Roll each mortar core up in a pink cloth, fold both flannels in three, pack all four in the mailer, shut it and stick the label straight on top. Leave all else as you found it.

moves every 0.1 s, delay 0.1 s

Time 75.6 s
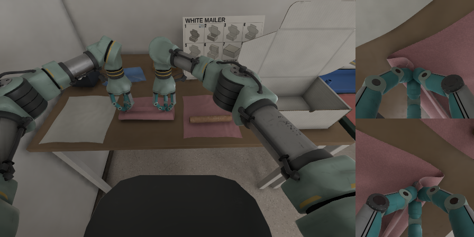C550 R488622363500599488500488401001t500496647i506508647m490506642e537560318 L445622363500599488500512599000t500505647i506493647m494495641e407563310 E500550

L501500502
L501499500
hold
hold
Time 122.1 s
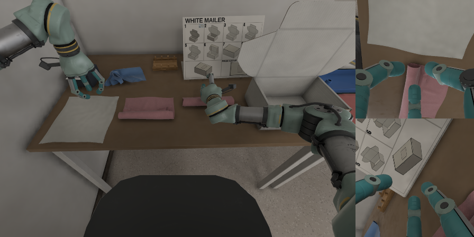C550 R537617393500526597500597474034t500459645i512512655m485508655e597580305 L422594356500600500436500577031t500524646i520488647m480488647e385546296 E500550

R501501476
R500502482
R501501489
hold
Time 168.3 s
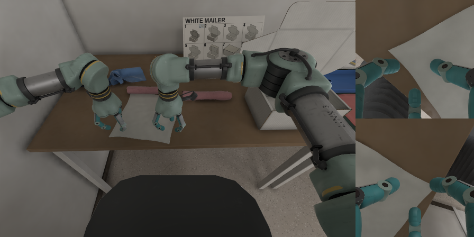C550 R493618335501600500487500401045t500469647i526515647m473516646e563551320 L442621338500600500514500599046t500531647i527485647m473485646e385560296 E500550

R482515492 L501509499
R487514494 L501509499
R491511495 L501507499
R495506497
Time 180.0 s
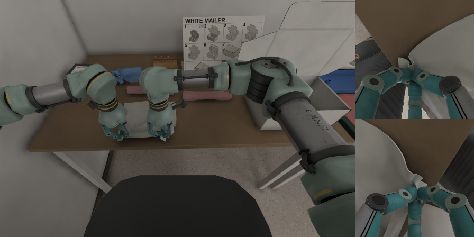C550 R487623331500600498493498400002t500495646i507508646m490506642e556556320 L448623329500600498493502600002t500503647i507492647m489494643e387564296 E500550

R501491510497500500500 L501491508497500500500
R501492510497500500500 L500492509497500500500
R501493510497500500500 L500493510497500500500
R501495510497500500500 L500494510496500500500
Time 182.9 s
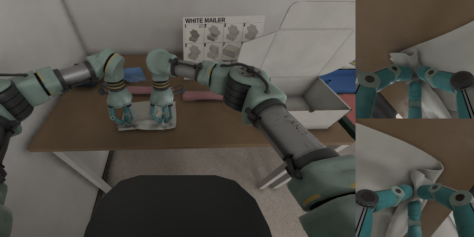C550 R487626349500598481493481402018t500484645i514508645m484509645e543561319 L447626347500598480493520598018t500517646i514492645m484491645e400562307 E500550

R500499499506500500500t500494501i505503501m496502501 L502500500507500500500t500505500i506497501m496498501
R501499499507500500500 L501500500508500501500i501499500
R501498500508500501500 L501499500508500501500
R501498500509500501500 L501498500508500500500
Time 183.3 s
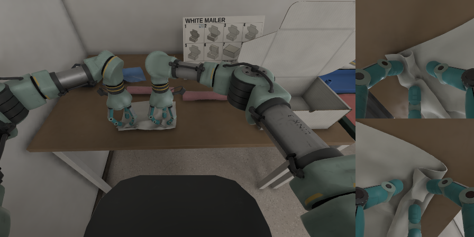C550 R486627349501599489493489401035t500474647i522513646m478513647e546561319 L447627348500599489493511599035t500526646i522487647m478487647e398563305 E500550

R501498500509500501500 L501498500508500500500
R501499500508500500500 L501498501508500500500
R500499500506500500500 L501498500506500500500
hold
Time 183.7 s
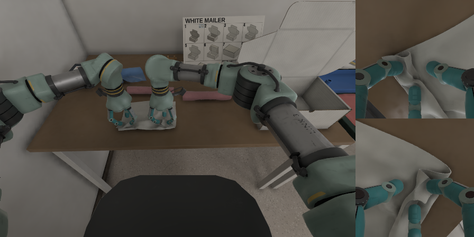C550 R486627350500600499493499400035t500474647i522513646m478513647e549560320 L447627349500600499493501600035t500526646i522487647m478487647e395563303 E500550

hold
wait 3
R502499498
hold
hold
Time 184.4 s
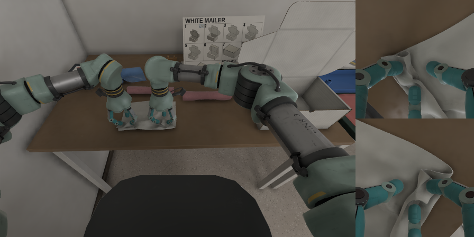C550 R486627350500600501493501400035t500474647i522513646m478513647e550560320 L447627349500600500493500600035t500526646i522487647m478487647e394564302 E500550

hold
R502500500 L501500500
R503501501 L500501501
R503502503 L500502503
R502501505501500500500 L500502505501500500500
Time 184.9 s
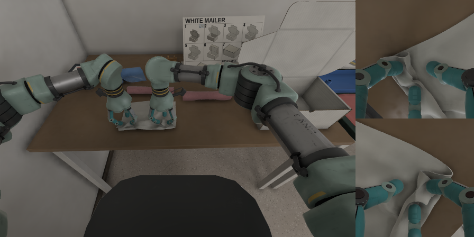C550 R487627350500600501493501400035t500474647i522513646m478513647e550561320 L447627349500600500493500600035t500526646i522487647m478487647e395564302 E500550

R501501507502500500500 L501501507502500500500
R501500508503500500500 L500500508503500500500
R501500508503500500500 L501499508504500500500
R500499508503500500500 L501499508504500500500
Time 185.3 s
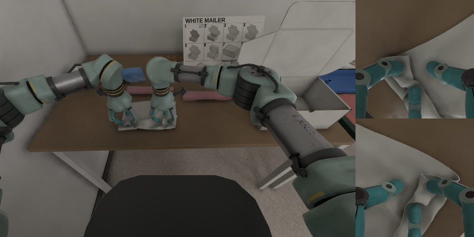C550 R487628353500600502493502400035t500474647i522513646m478513647e549561319 L447628352500600502493498600035t500526646i522487647m478487647e395564303 E500550

R500499508503500500500 L501499508
R500498508 L500499509
R500498508 L500498509
R501498508 L500498509
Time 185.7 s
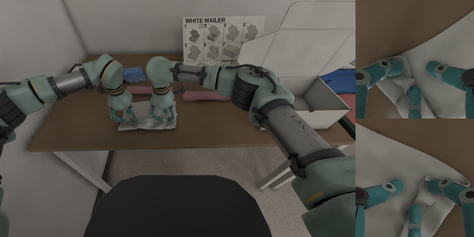C550 R487628356500600505493505400035t500474647i522513646m478513647e548562319 L447628355500600505493495600035t500526646i522487647m478487647e396565303 E500550

R501499508 L501498508
R501499508 L501498508
R501499508 L501498508
R501499508 L500499508
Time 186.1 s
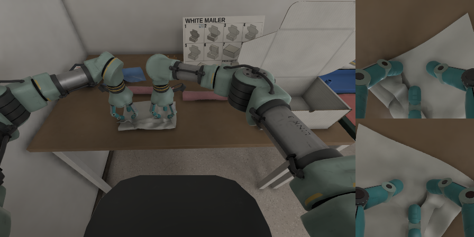C550 R487628360500600505493505400035t500474647i522513646m478513647e546562319 L447628358500600505493495600035t500526646i522487647m478487647e398564305 E500550

R501498509 L500499508
R500498509 L500498509
R500498508 L501498509
R501497507 L501497508
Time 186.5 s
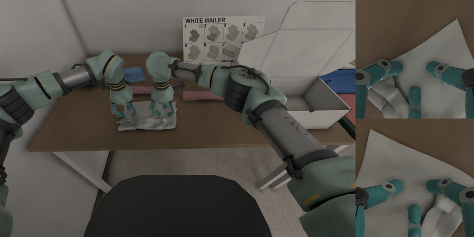C550 R487628363500600505493505400035t500474647i522513646m478513647e544562319 L446628362500600505493495600035t500526646i522487647m478487647e400564306 E500550

R501495506499500500500 L501495507499500500500
R501492506498500500500 L501492506498500500500
R501491504497500500500 L501490505498500500500
R501490503497500500500 L501490503497500500500
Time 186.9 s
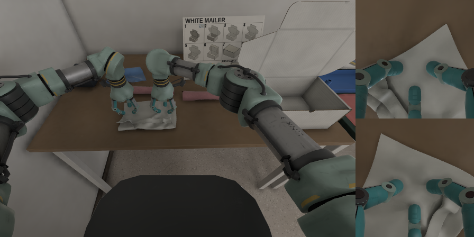C550 R486627366500600504493504400035t500474647i522513646m478513647e540562318 L446627365500600504493496600035t500526646i522487647m478487647e402563307 E500550

R501491502 L501491501
R501492501498500500500 L500493501498500501500
hold
hold
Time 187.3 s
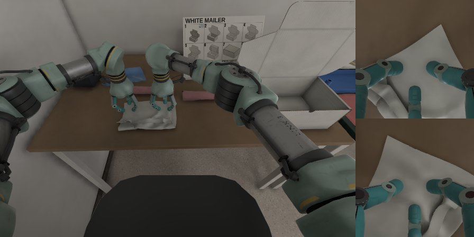C550 R486625368501600501493501400035t500474647i522513646m478513647e537561318 L447625366500600501493499600035t500526646i522487647m478487647e404561309 E500550

hold
hold
hold
R501495495503499500500t500496500i503502500m497502500 L502495496503501500500t500504500i504498500m496498500
R502491490506497500500t500491500i508505500m492505500 L504491493506503500500t500509500i508496500m492495500
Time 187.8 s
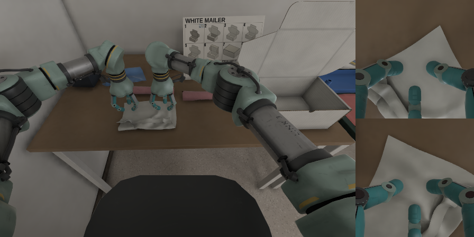C550 R486624368501600500493500400036t500474647i522513646m478513647e536560317 L446624366500600501493499600035t500526646i522487647m478487647e405561309 E500550

R502487484510495500500 L505487487509505500500
R502485478512494500500 L506485483511506501500t500505500
R502489475e526490503 L505489480509504500500
R502495476504498500500i501500500 L504494479505502500500
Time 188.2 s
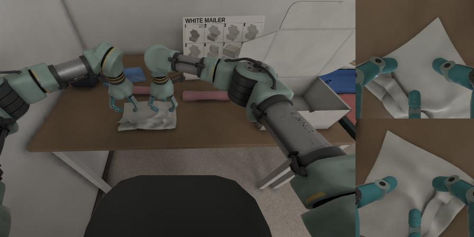C551 R486621363501599512499512401053t500466647i530517647m470517647e546558319 L448620362499599511499489599053t500534646i530483647m470483647e399560306 E500550

R501500478501499500500 L502500479
R500504480 L501503480
R501505483 L501506482e493509494
R501507485 L501507484e495511495
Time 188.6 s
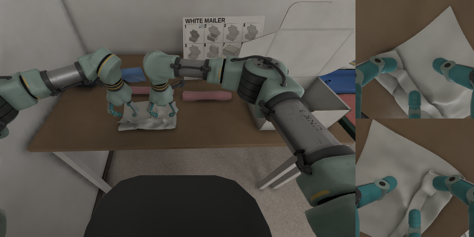C550 R486621356500599515500515401054t500465647i530517647m470517647e551556320 L448621356500599514500486599053t500535646i530483647m470482647e394561303 E500550

R501509490 L501509489
R501510494 L500509494
R501510498 L501509498
R501509499 L501509499
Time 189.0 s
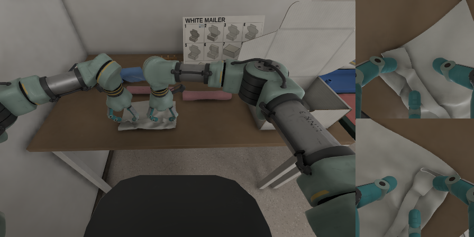C550 R486624353500599514500514401054t500465647i530517647m470517647e552558320 L448624352500599514500486599053t500535646i530483647m470482647e393563301 E500550

R501507499 L501508499
R501505499 L501506499
R501504498 L501504499
R501504499 L501504499
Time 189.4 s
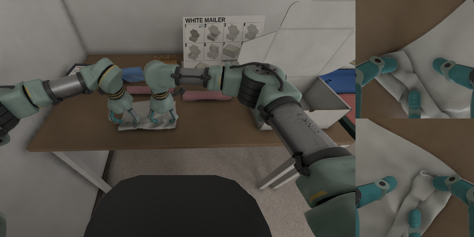C550 R487627353500599514500514401054t500465647i530517647m470517647e552560320 L448627352500599514500486599053t500535646i530483647m470482647e393565301 E500550

R501503499 L501503499
R501502499 L501502498
hold
hold
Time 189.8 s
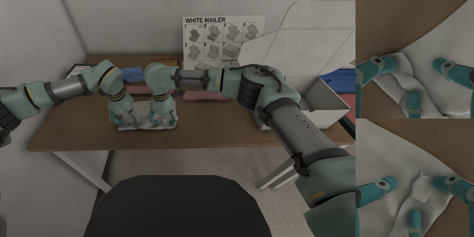C550 R487629353500599514500514401054t500465647i530517647m470517647e552561320 L448628352500599514500486599053t500535646i530483647m470482647e393566301 E500550

L500499499
R501499499
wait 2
R501500499 L501499499
R501501499 L501501499
hold
R501501499
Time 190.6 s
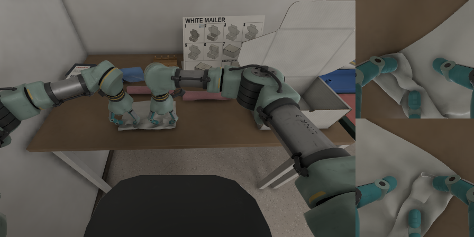C550 R487629353500599514500514401053t500465647i530517646m470517647e552561320 L448629352500599514500486599053t500535646i530483647m470482647e393567301 E500550

R501501501i501501501 L501500501i501499500
R502501503 L501500503
R502501505 L500500506m499500500
R502501506 L500500507
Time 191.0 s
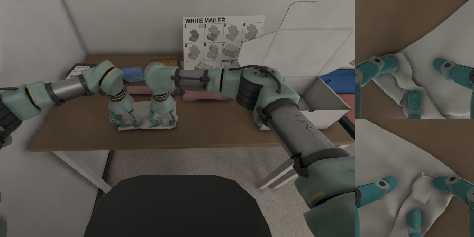C550 R487629354500599514500514401054t500465647i530518647m470517647e552562320 L448629353500599514500486599053t500535646i530483646m470482647e393567301 E500550

R502501507 L500500507i501499501
R502501507 L500500507
R502501506 L500500507
R502501506 L500500506
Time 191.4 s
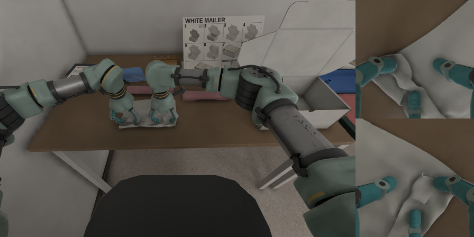C550 R487629356501599514500514401054t500465647i530518647m470518647e551562320 L448629356500599514500486599054t500535646i530482646m470482646e394567302 E500550

R503501506 L500500506
R503501507 L500500506
R503501505i501499501 L500500505
R502501503 Li502501500
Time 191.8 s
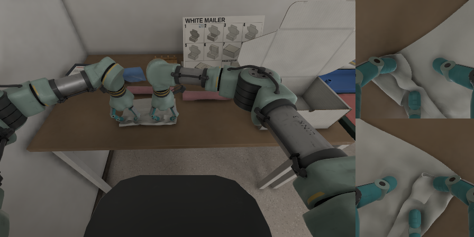C550 R487629359501599514500514401054t500465647i530518647m470518647e550562320 L448629358500599514500486599054t500535646i530482647m470482646e396566303 E500550

Ri502499500
hold
Li502500501
hold
R502500499 L501499500
R502498500499500500500 L501497500499500500500
R503495501497500500500i502501501 L501494500497500500500
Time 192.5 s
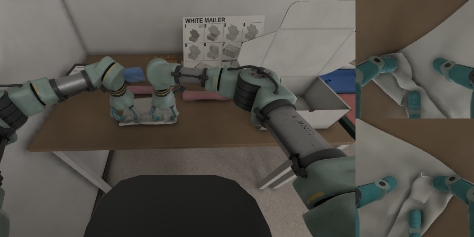C550 R487629359500599514500514401054t500465647i530517646m470517647e550562320 L448629359500599514500486599054t500535646i530483647m470482646e396566303 E500550

R505492504495500500500 L500492501495500500500
R506490506493500501500i501501501 L501490503493500500500i500499500
R507491509492500500500i499500500 L502491505492500500500i499500499
R507493510493500500500 L502493506493500500500
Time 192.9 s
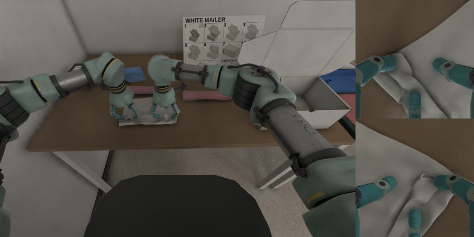C550 R489627360500600509500509400055t500465647i532518647m470518647e549561319 L448627359500600508500492600055t500535646i532482647m469483647e398564304 E500550

R506496509495500500500 L502495506495500500500
R504497506497500501500 L501496504497500500500
R503498503498500500500 L501498501498500500500
hold
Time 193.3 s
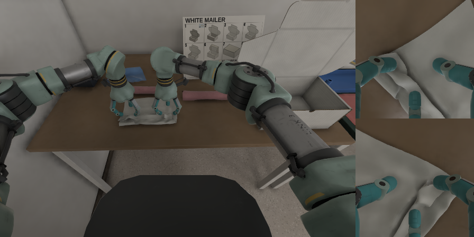C550 R490626363500600501500501400054t500465647i531518647m470518647e546561319 L448625361500600501500499600054t500535646i531483646m469483647e402562307 E500550

hold
L501498499
hold
Lt500505500i494503501m507504501
Li494503502m506503502
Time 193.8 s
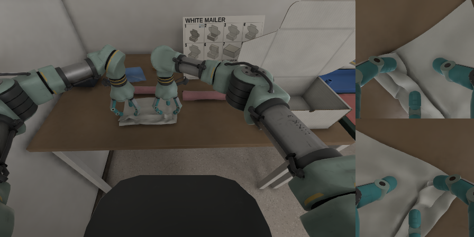C550 R491626364500600500500500400054t500465647i531518647m470518647e545561319 L448625361500600500500500600054t500535646i531483646m469483647e402562308 E500550

Li494503502m506503502
Li494503501m506503501
Li494504501m507504500
Li493504500m508505499
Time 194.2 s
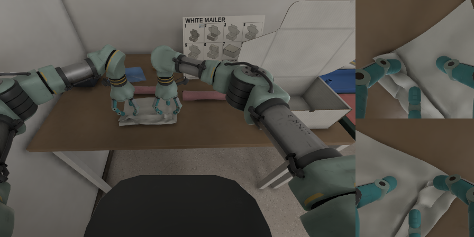C550 R490626364500600500500500400054t500465647i531518647m470518647e545561319 L448625361500600500500500600047t500539646i524486648m476486649e402562307 E500550

Li492505499m508505499
Li491505498m508505498
Li492504498m507504498
hold
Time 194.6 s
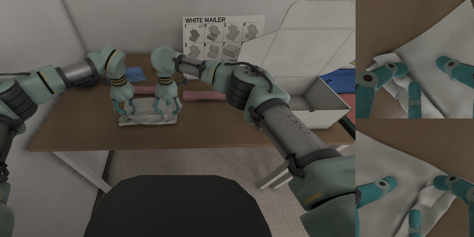C550 R490626364500600500500500400054t500465647i531518647m470518647e545561319 L448625361500600500500500600033t500540646i515491648m485492648e402562307 E500550

hold
Rt500495500i497498500m503498500
Ri494497502m506497502
hold
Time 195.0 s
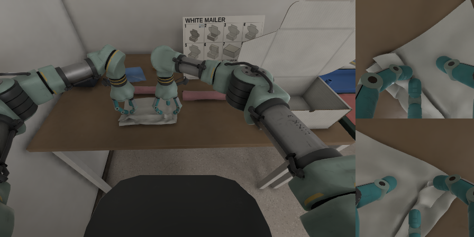C550 R490626364500600500500500400054t500464647i530517647m470517647e545561319 L448625361500600500500500600026t500539646i510494647m490494646e402562307 E500550

Ri494497502m506497502
Ri493496501m506496501
Ri492495500m507496500
Ri491495498m509495499
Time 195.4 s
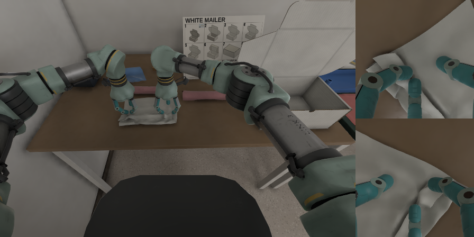C550 R490626364500600500500500400046t500460647i524514650m477514649e545561319 L448625361500600500500500600026t500539646i510494647m490494646e402562307 E500550

Ri490494497m509495498
Ri492495498m508495498
hold
Rm503498499
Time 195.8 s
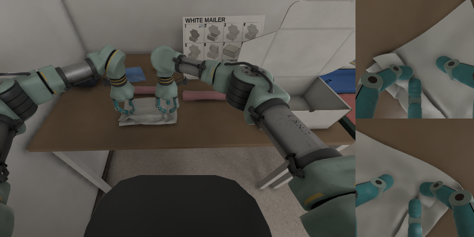C550 R490626364500600500500500400030t500461647i513507647m487508648e545561319 L448625361500600500500500600026t500539646i510494647m490494646e402562307 E500550

hold
hold
R501500499 L501500500
R501502500 L501502502
R501504501 L501505504
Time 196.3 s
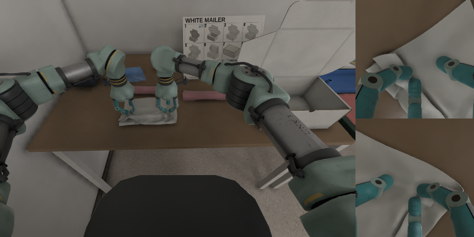C550 R490626364501600500500500400026t500461647i510506647m489506647e545561319 L448626362500600500500500600026t500539646i510494647m490494646e402562308 E500550

R501506501 L501506504
R501506500 L501506503
R501505500 L501505501
R502504499 L501504499
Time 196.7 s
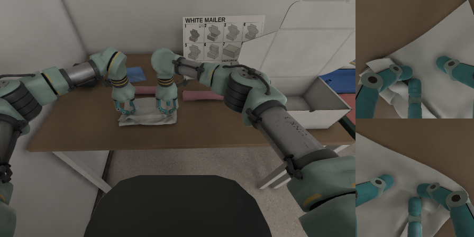C550 R490628365500600500500500400026t500461647i511506647m490506647e544563319 L448628363500600500500500600026t500539646i510494647m490494646e404563308 E500550

R501503499 L500503499
R501502498 L500502499
R501501498 L500502499
R501501498
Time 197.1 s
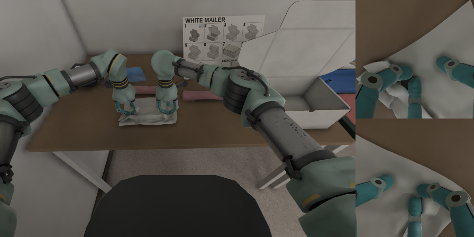C550 R490630365501600500500500400026t500461647i510505647m490506647e544564318 L448630363500600500500500600026t500539646i510494647m490494646e404564308 E500550

hold
Ri500501500
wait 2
Lt500491502
Lt500492503
Lt500492502
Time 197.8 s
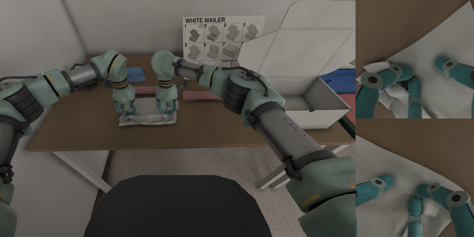C550 R490630365500600500500500400025t500461647i510505646m490506646e543564319 L448630364500600501500499600023t500536648i510494646m490494646e404565308 E500550

Lt500489500
Lt500487499
Lt500487498
Lt500486497
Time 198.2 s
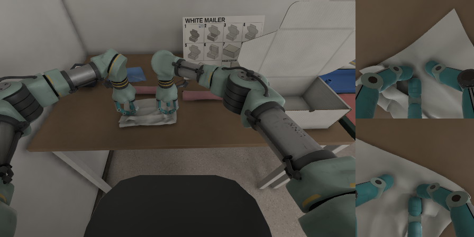C550 R490630365500600500500500400025t500461647i510505646m490506646e543564319 L448630364500600501500499600014t500522648i510494646m490494646e404565308 E500550

Lt500486497
L501500498t500487496
Lt500489497
hold
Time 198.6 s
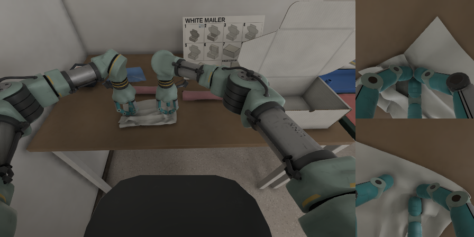C550 R490630365500600500500500400025t500461647i510505646m490506646e543564319 L448630364500600500500500600004t500507645i509494646m490494646e404565308 E500550

hold
Lt500495497
Rt500502500
Rt500509502
hold
Rt500509502
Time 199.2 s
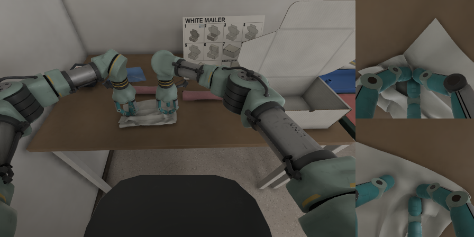C550 R490630365500600501500501400024t500463647i510506646m490506646e543564319 L448630363500600500500500600004t500506645i509493646m490493646e404565308 E500550

Rt500512500
Rt500513499
Rt500514498
Rt500514497
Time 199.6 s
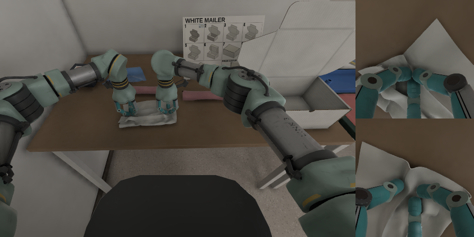C550 R490630365500600501500501400015t500477648i510506647m490506647e544564319 L448630364500600500500500600004t500506645i509493646m490493646e404565308 E500550

Rt500514496
Rt500513496
hold
hold
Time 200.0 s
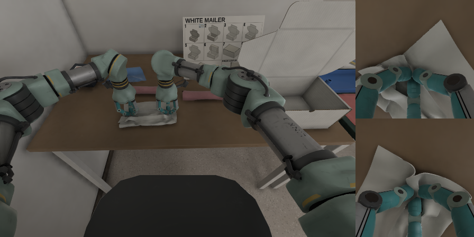C550 R490630365500600501500501400005t500492645i510507647m490506646e543564319 L448630363500600500500500600004t500506645i509493646m490493646e404565308 E500550

hold
L501496499
L501492499
hold
L500494499
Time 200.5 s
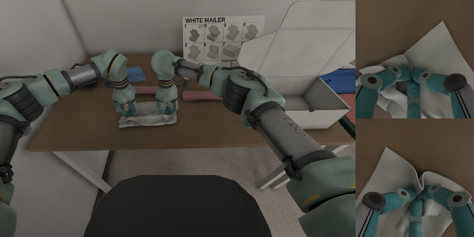C550 R490630365500600500500500400004t500494645i510508647m490507646e543564319 L448629363500600500500500600004t500505645i509492647m490493646e404564308 E500550

hold
hold
hold
Lt500510501
